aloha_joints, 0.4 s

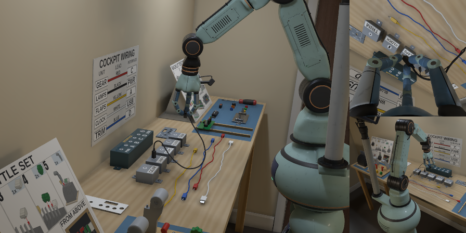R joints -9 17 113 -9 45 -81, 444 42 192, 4 -9 -99, -9 99 -10, 16, tips 0 -23 147, 12 4 145, -12 4 145. Torso joints 319. Base. Camera 95 1558 636, 24 -93 -29, -96 -27 7
[-0.151, 0.293, 1.966, -0.155, 0.789, -1.407, 0.11, 0.000, -0.023, 0.147, 0.012, 0.004, 0.145, -0.012, 0.004, 0.145, 0.319, 0.000, 0.000, 0.000]

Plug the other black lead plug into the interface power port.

[-0.091, 0.508, 1.623, 0.246, 0.925, -1.707, 0.00, 0.000, -0.023, 0.147, 0.002, 0.003, 0.140, -0.002, 0.003, 0.140, 0.319, 0.000, 0.000, 0.000]
